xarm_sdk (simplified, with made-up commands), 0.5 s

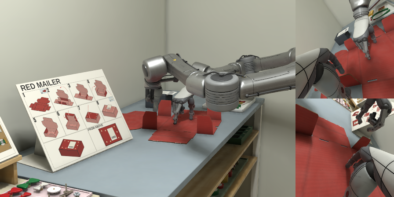R 637 -50 777, 2 0 -100, 53 85 1, 61, tips 10 -3 133, 16 101 135, 7 47 78, -11 43 70. L 714 124 861, 6 -13 -99, -35 93 -15, 22, tips 15 -24 122, 17 -78 123, 7 -47 81, -11 -43 72. Camera 222 1728 1259, 30 -93 -21, -95 -31 0
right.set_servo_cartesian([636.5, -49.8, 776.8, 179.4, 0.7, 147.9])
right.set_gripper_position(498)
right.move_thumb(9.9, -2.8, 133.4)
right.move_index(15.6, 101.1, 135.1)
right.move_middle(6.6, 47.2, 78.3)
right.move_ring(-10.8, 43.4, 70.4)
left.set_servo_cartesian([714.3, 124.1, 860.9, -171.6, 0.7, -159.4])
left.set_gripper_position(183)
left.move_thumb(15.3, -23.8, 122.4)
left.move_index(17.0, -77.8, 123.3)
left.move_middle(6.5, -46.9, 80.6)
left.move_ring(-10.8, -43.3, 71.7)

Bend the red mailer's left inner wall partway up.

right.set_servo_cartesian([635.0, -52.2, 755.0, 179.2, 0.1, 147.9])
right.set_gripper_position(375)
right.move_thumb(10.0, 1.5, 134.2)
right.move_index(15.8, 100.3, 135.4)
right.move_middle(6.6, 47.2, 78.5)
right.move_ring(-10.8, 43.4, 70.6)
left.set_servo_cartesian([648.2, 212.7, 845.1, -171.7, 0.0, -159.9])
left.set_gripper_position(182)
left.move_thumb(15.5, -23.5, 122.5)
left.move_index(17.0, -77.7, 123.8)
left.move_middle(6.5, -46.7, 80.6)
left.move_ring(-10.8, -43.1, 71.1)
